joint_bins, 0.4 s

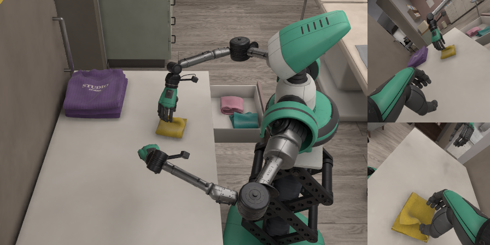R joints 84 33 -83 76 102 -66 -52, 550 -79 886, 1 -13 -99, 3 99 -13, 52, tips 15 13 124, 21 80 126, 4 80 125, -13 81 122, -28 83 109. L joints 45 75 -34 96 115 -62 -52, 506 313 976, 11 -18 -98, -50 84 -21, 46, tips 15 -16 124, 21 -77 125, 4 -77 125, -13 -78 122, -27 -80 109. Torso joints 253. Base. Camera 134 1310 2139, 19 -72 -67, -97 -26 1

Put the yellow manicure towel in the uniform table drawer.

122 121 134 122 133 134 124 139 128 128 128 128 128 128 128 128 128 128 128 128 128 128 128 128 128 128 128 128 128 128 123 128 128 128 128 128 128 128 128 128 128 128 128 128 128 128 128 128 128 128
